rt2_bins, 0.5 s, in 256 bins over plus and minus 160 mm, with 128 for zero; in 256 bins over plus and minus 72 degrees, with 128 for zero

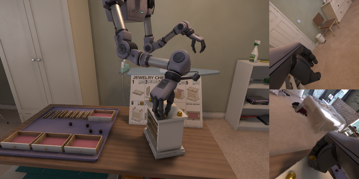R 454 -480 1027, 1 0 -100, -37 -93 -1, 11, tips 14 33 124, 21 58 125, 5 59 125, -12 42 56, -28 40 51. L 447 299 1191, 11 7 -99, -99 8 -10, 25, tips 15 -27 124, 22 -67 125, 5 -66 125, -13 -67 122, -32 -68 110. Base. Camera 620 -990 1329, -47 81 -35, 87 50 -2

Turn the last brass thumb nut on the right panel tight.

0 127 127 128 127 128 52 255 129 128 128 128 128 128 128 128 128 128 129 127 128 128 128 128 128 128 128 128 128 189 128 128 128 128 128 128 128 128 128 128 128 128 128 128 128 128 128 128
